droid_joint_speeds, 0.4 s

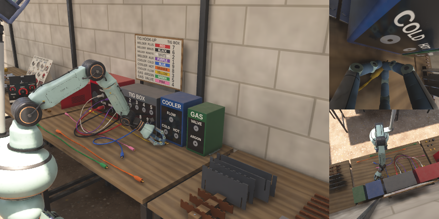R joints 11 51 95 53 -36 35, 627 -256 21, 56 -60 -57, -43 -80 42, 6, tips 0 -14 145, 4 2 141, -11 10 145. Torso joints 276. Base. Camera -529 -1393 782, 68 66 -33, 70 -71 1

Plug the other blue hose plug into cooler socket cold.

[0.18, -0.02, 0.08, -0.31, 0.04, 0.18, 1.00, 0.000, -0.009, 0.005, 0.015, 0.008, 0.009, -0.020, 0.008, 0.011, 0.000, 0.000, 0.000, 0.000]
